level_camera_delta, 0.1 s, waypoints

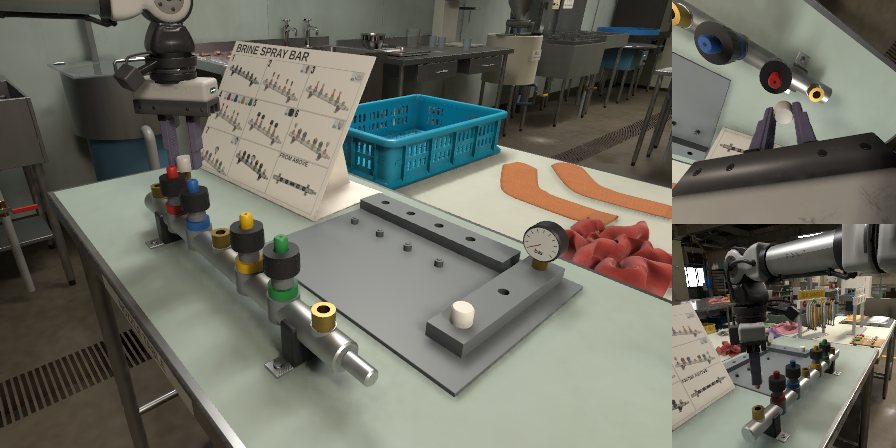R -230 222 663, -1 100 -1, -99 0 13, 25. Base. Camera 351, 0 45 89, 100 -1 0

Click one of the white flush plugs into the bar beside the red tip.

R451503511501500501487 B500500500
